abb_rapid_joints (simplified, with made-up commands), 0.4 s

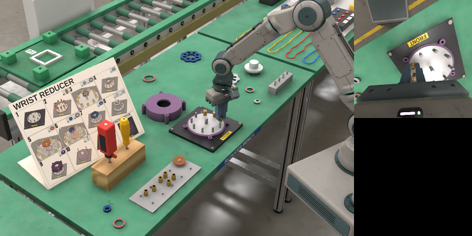R joints -15 37 17 102 -15 43 40, 514 240 53, -1 0 -100, 0 100 0, 13. Torso joints 533. Base. Camera -707 1140 1152, 70 -41 -59, -51 -86 0
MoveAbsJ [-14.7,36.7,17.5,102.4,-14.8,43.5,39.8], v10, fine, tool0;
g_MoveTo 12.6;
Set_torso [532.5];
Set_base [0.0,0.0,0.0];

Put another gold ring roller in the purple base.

MoveAbsJ [-14.7,37.0,17.3,102.6,-14.9,42.9,39.8], v10, fine, tool0;
g_MoveTo 27.6;
